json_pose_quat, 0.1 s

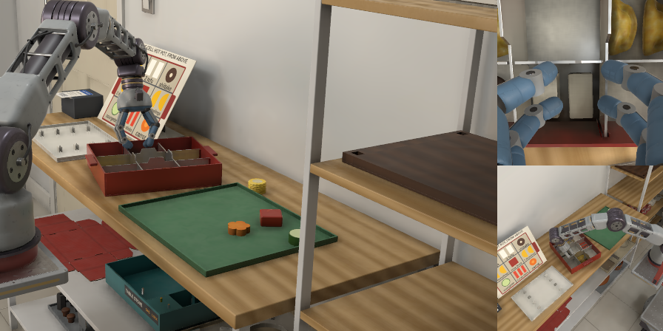R 821 415 73, -7 -34 -94, -97 23 0, 38, tips 18 -27 147, 18 27 147, -18 25 146, -18 -25 145. Base. Camera -50 -1326 657, 55 77 -31, 82 -57 4
{"arm": {"position": [0.821, 0.415, 0.073], "rotation": [0.137, 0.612, -0.771, 0.111], "gripper": 0.038, "thumb": [0.018, -0.027, 0.147], "index": [0.018, 0.027, 0.147], "middle": [-0.018, 0.025, 0.146], "ring": [-0.018, -0.025, 0.145]}, "base": [0.000, 0.000, 0.000]}

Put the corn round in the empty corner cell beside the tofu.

{"arm": {"gripper": 0.040, "thumb": [0.018, -0.028, 0.147], "index": [0.018, 0.028, 0.147], "middle": [-0.018, 0.029, 0.146], "ring": [-0.018, -0.029, 0.145]}}
